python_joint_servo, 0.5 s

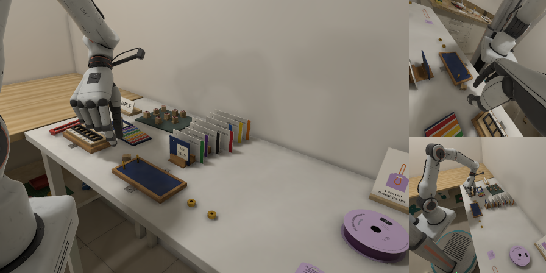R joints 14 31 98 -44 113 148, 446 -157 64, -10 -14 -99, -97 24 7, 11, tips 30 42 177, 30 91 178, 8 57 91, -14 53 84, -30 53 77. Torso joints 523. Base. Camera -332 -272 444, 88 -17 -44, -17 -98 4
arm.servo_j([0.239, 0.543, 1.703, -0.773, 1.970, 2.586])
arm.gripper.move(0.011)
arm.move_thumb(0.030, 0.042, 0.177)
arm.move_index(0.030, 0.091, 0.178)
arm.move_middle(0.008, 0.057, 0.091)
arm.move_ring(-0.014, 0.053, 0.084)
arm.move_little(-0.030, 0.053, 0.077)
torso.move(0.523)
base.move(0.000, 0.000, 0.000)

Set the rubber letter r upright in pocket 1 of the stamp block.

arm.servo_j([0.109, 0.481, 1.900, -0.936, 1.797, 2.831])
arm.gripper.move(0.012)
arm.move_index(0.030, 0.092, 0.178)
arm.move_ring(-0.014, 0.053, 0.083)
arm.move_little(-0.029, 0.053, 0.077)
